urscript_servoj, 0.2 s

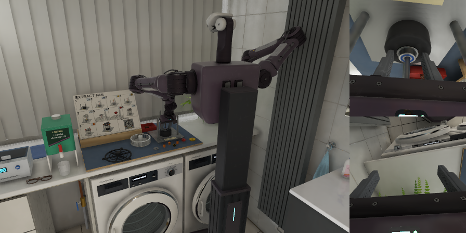R joints -6 132 3 128 -58 29 135, 366 -342 315, 0 0 -100, -9 100 0, 110. L joints 81 34 -110 90 -54 -31 152, 563 163 80, 42 8 -91, -18 98 0, 50. Torso joints 902. Base. Camera -956 533 739, 90 -26 -34, -28 -96 0
servoj([-0.0970, 2.3101, 0.0507, 2.2426, -1.0097, 0.5118, 2.3551]) # right
rq_move(0) # right
servoj([1.4072, 0.5957, -1.9124, 1.5758, -0.9361, -0.5375, 2.6594]) # left
rq_move(138) # left
set_torso([0.902])
set_base([0.000, 0.000, 0.0000])

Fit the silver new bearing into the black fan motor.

servoj([-0.0945, 2.3100, 0.0498, 2.2439, -1.0104, 0.5122, 2.3550]) # right
servoj([1.4072, 0.5937, -1.9123, 1.5748, -0.9375, -0.5385, 2.6608]) # left
rq_move(115) # left
set_base([0.000, 0.000, 0.0002])
